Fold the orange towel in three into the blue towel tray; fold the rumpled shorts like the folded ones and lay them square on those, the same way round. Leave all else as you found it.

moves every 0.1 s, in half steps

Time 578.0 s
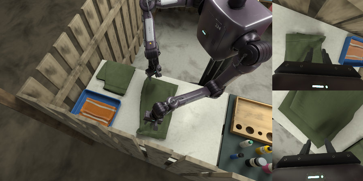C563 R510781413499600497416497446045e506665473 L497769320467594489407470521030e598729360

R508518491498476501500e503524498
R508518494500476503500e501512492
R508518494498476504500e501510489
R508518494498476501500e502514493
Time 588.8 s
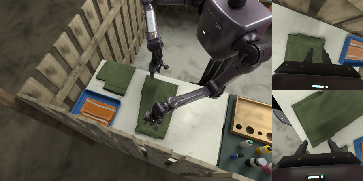C563 R513765410495599487435487426070e507664485 L497769320467594489407470521030e598729360

hold
R500500500
hold
B500499501
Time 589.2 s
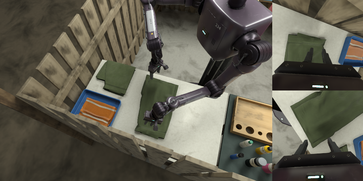C563 R513765410495599487434487426070e507664485 L497769320467594489407470521030e598729360

B499494508
B498485521
B497475536
B496466549
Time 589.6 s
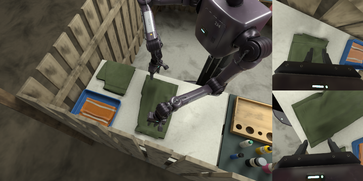C563 R513765409496599487440487421070e502664484 L503769318468594487406470514030e600729364

B496458559
B496453566
B496450570
B495450570
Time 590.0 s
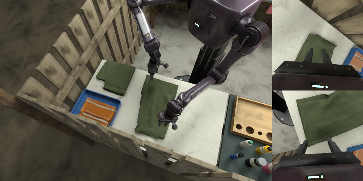C563 R511765409499599486458487410070e487664480 L521768317472594480405470494030e606729382

B496453567
R503500500 B496458561
B497464552
B497472539
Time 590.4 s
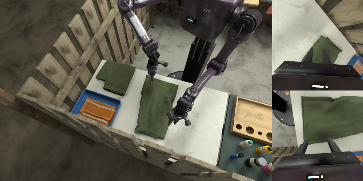C563 R510765408501599486474487404070e473664472 L536768319476594476407470478030e609729399

B498482525
B499493511
hold
hold
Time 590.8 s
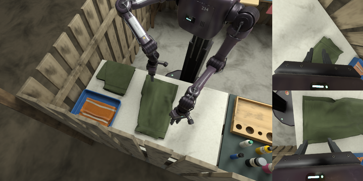C563 R510765407502599486477487404070e470664470 L538769320476594475408470475030e609729403

hold
hold
hold
R502500499
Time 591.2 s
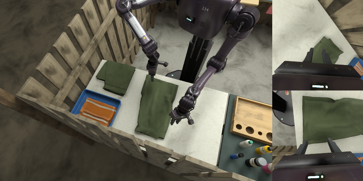C563 R510765407502599486477487404070e470664470 L539768320476594475408470475030e609729403

R507500489497502500500
R515498470490506497500
R524496446482512496500e507522489
R533494423475520494500e509536488
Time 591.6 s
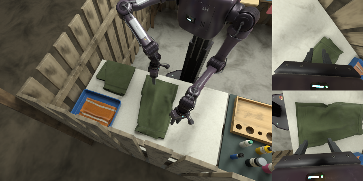C563 R514764398503597477470478407070e470667469 L539768320476594475408470475030e609729403

R541488404468526492500e513546484
R542478388464534487500e518554484
R542466378460542481500e520558487
R535458373457552478500e527566486
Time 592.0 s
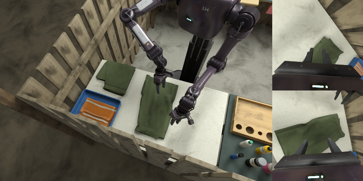C563 R523759373503587450443461428070e474678465 L539769320476594475408470475030e609729403

R522450376456564473500e534574486
R504448385458574467500e541578491
R479454402463584463500e548582496
R452468429469594458500e555584502
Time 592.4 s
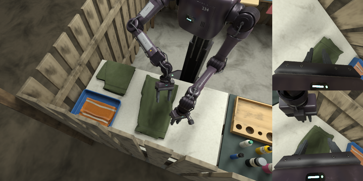C563 R521749349486571431406468485070e483694462 L539769320476594475408470475030e609729403

R431490460477600455500e560584509
R415518496484606454500e566578512
R411544529493610452500e569572517
R424556552496608450500e572566517
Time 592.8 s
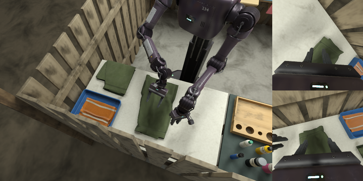C563 R503754350461575447421503561070e498712465 L539769320476594475408470475030e609729403

R443550560495602448500e574556516
R457542565496594450500e572546514
R466544573500586454500e563536512
R472550578506578459500e554528511
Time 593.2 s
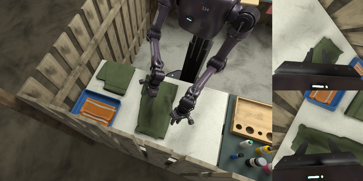C563 R494764364464589474484522596070e513723469 L539769320476594475408470475030e609729403

R481548576507566464500
R492544570508556468500
R501540563510546474500
R506532549510534480500
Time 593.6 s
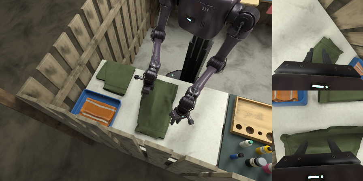C563 R493774379479597492527514595070e522727471 L539768320476594475408470475030e609729403

R504522535506524485500
R503512520502512493500
R502504509502504499500
hold
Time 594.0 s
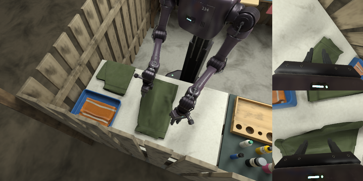C563 R493776382483599496536510593070e525728472 L539768320476594475408470475030e609729403

hold
hold
L502500506499506498500
R501500502 L501502512498512497503
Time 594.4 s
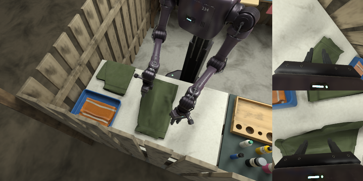C563 R493776382483598496535510593070e525728472 L539769320477594475407471478030e609729403

L500502513498516497500
L498500514498518497504
L500502516498518494500
L501502517498520494500
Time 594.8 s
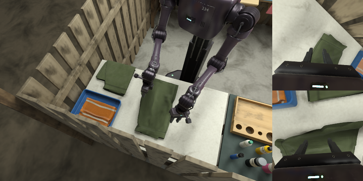C563 R493776382483598496535510593070e525728472 L538769323477594477404474491034e610729404

L501502517496522495500
L500504520496522495504
L500504520498524494500
L499502518498526494500
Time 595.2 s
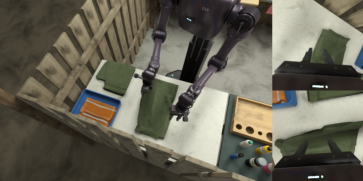C563 R493776382483598496535510593070e525728472 L538770327477595479403478509038e611730405

L499502521496526495500
L500504523495526494504
L500504523495528494500
L499502521496528495500
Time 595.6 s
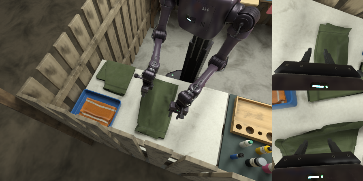C563 R493776382483598496535510593070e525728472 L538770332476595480406483530042e613730407

L500502523496528495500
L499504524497530492504
L500504526497530492500
L500504523496530495500
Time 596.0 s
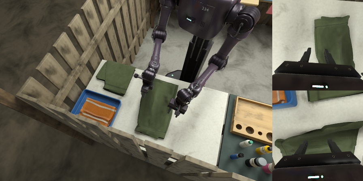C563 R493776382483598496535510593070e525728472 L538771337477596483415489551046e613731408

L500504523496532495500
L500504526496532495504
L500504526496532495500
L500504526496532495500
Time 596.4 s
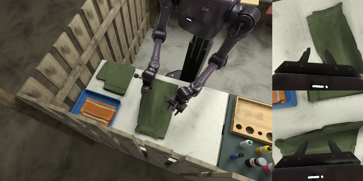C563 R493776382483598496535510593070e525728472 L537772342477596486429493571050e614731411

L500504526495532497500
L500504526495532497505
L499504524496532495500
L500504526496532495500
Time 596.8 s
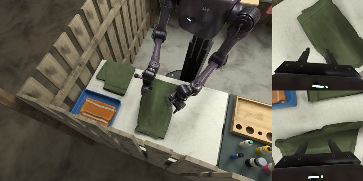C563 R493776382483598496535510593070e525728472 L537773347477597488449498586055e614731413

L500504526496530495500
L501504524496530495504
L500504523496532498500
L500504523496532498500
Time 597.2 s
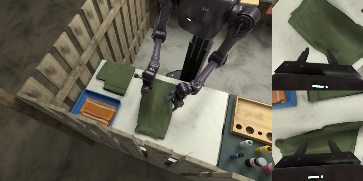C563 R493776382483598496535510593070e525728472 L537774352477597491471502596059e615732415

L499502524496530498500
L499502524496528498504
L500504523496528498500
L500504520498528497500
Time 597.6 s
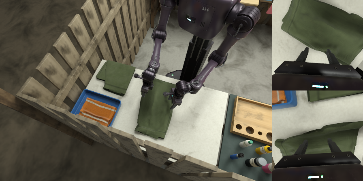C563 R493776382483598496535510593070e525728472 L537775357477597493493505600063e615732417

L500504520498526497500
L498502520496524498504
L500502520496524498500
L501504517497524500500
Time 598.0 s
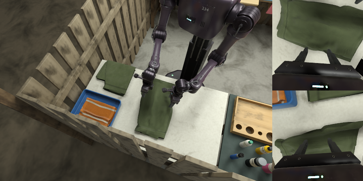C563 R493776382483598496535510593070e525728472 L536775361477597495512508599067e614732418

L501504517497522500500
L501502517497520500500
L500502516497520500500
L500504516499518498503
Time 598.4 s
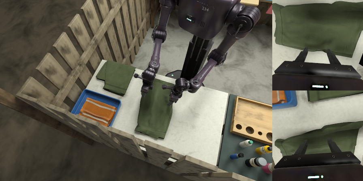C563 R493776382483598496535510593070e525728472 L536776364477597497527510596067e614732419

L501502514499516498500
L501502512497514500500
hold
L501500504500502500500
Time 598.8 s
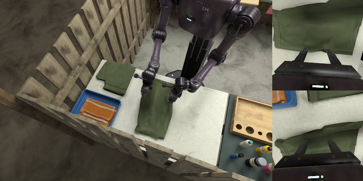C563 R493776382483598496535510593070e525728472 L536776366477597497535511593070e614732419

hold
hold
hold
hold
R500518500503500498500 L498520501504500499500
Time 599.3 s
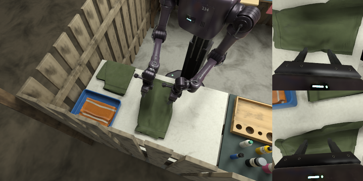C563 R493776382483598496535510593070e525728472 L536776366477597498535511593070e614732420

R500536500506500498500 L494538502506500498500
R500542500506500498500 L491542502508500497500
R500540500506500498503 L491538502508500497503
R498538501506500498500 L492536503506500498500
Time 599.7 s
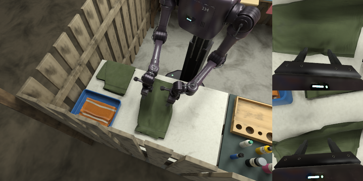C563 R493785382485599500536505593070e525727468 L534785366479598503535504593070e613731415

R500534500506498498500 L495534504504500499500
R502530499 L495532504504500499500
R501528502503500498500 L497530502504500499500
R500526503 L497526502
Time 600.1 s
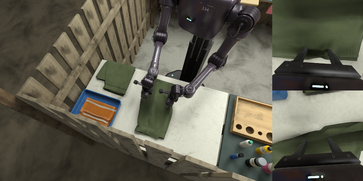C563 R492792381487599504535501594073e526726465 L533792366481598507535500594073e613731411

R501524502 L498522501
R501522502 L501520502500500500500
R501520502 L501520502
R500518500501500502500 L501518502500500500497
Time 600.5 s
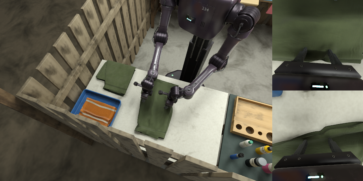C563 R492797381487599504535501594073e526725464 L533797366481598507536500593073e615731409

R501516502 L501516502
R501512502500500500500 L501514502
R500510503499500498497 L501510502500500500509
R501506502500500500509
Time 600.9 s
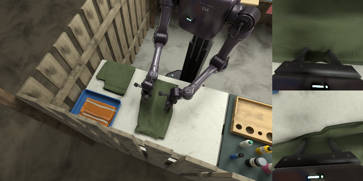C563 R492800381487599505535500594073e526725462 L533800366481598507535500594070e615731407

L501502502
hold
R498500501500500500490 L501500502500500500490
L501500502500500500490
